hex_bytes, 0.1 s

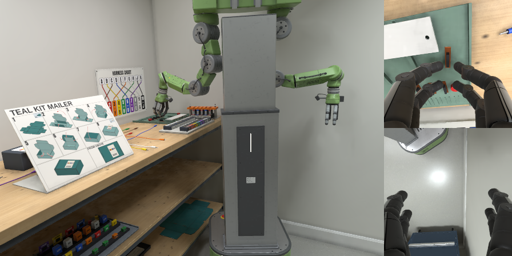R 760 333 1509, 0 100 0, 51 0 86, 126, tips 18 -74 147, 18 74 147, -18 74 147, -18 -74 147. L -236 310 1882, -20 97 16, -62 0 -78, 16, tips 18 16 147, 18 -15 147, -18 -16 147, -18 16 147. Base. Camera 370, -1 22 98, 100 5 0

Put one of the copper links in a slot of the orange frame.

8008008008008008000008008008008008008008008008008008008008147FE8587F98027E9DF8800800800800800800800800800800800800800800800
